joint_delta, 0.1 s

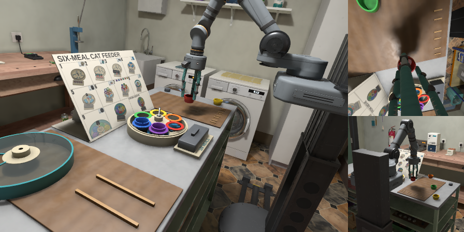R joints -25 27 37 122 -7 25 52, 522 50 108, 0 -1 -100, -87 -49 0, 56. Torso joints 880. Base. Camera 218 1019 409, 33 -86 -39, -90 -41 13

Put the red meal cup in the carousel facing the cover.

R440481496497504513573496
